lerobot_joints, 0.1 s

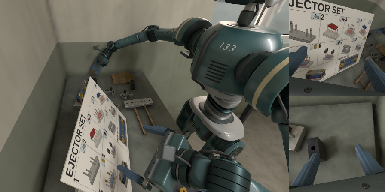R joints 54 75 -77 57 -46 37 -60, 520 -603 935, 65 17 -74, 25 -97 0, 70. L joints 1 42 6 128 -97 63 -12, 429 189 1093, 52 -75 -40, -71 -64 28, 110. Torso joints 482. Base. Camera 502 408 1424, -28 -76 -58, -95 30 7
{"right_j1.pos": 54.1, "right_j2.pos": 75.5, "right_j3.pos": -76.6, "right_j4.pos": 57.3, "right_j5.pos": -46.3, "right_j6.pos": 37.2, "right_j7.pos": -59.9, "right_grip.pos": 63, "left_j1.pos": 1.4, "left_j2.pos": 42.0, "left_j3.pos": 6.2, "left_j4.pos": 127.7, "left_j5.pos": -96.7, "left_j6.pos": 63.1, "left_j7.pos": -11.7, "left_grip.pos": 100, "t1.pos": 481.9, "forward.pos": 0.0, "left.pos": 0.0, "turn_left.pos": 0.0}

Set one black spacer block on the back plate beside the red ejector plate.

{"right_j1.pos": 54.9, "right_j2.pos": 77.2, "right_j3.pos": -78.5, "right_j4.pos": 65.1, "right_j5.pos": -50.9, "right_j6.pos": 32.9, "right_j7.pos": -53.3, "right_grip.pos": 63, "left_j1.pos": 1.4, "left_j2.pos": 42.0, "left_j3.pos": 6.2, "left_j4.pos": 127.7, "left_j5.pos": -96.6, "left_j6.pos": 63.1, "left_j7.pos": -11.8, "left_grip.pos": 100, "t1.pos": 481.9, "forward.pos": -0.2, "left.pos": 0.0, "turn_left.pos": 0.0}
